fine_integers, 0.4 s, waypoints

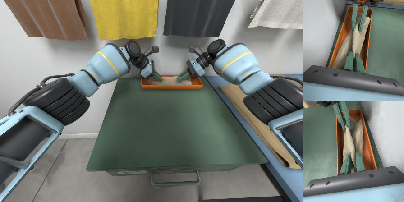R 732 -157 838, 3 69 -73, 100 3 7, 15. L 724 -48 844, 13 -67 -73, -99 -2 -16, 7. Base. Head 0 45. Camera 241 0 1152, 71 0 -71, 0 -100 0
73151,-15728,83755,-17393,-18517,-7678,1473,72380,-4790,84379,17971,-18807,8611,693,0,0,0,-16,7855

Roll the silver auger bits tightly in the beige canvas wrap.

73073,-15813,82664,-17409,-18566,-7431,782,72470,-4814,84317,17982,-18810,8626,672,-2,2,1,-32,7828
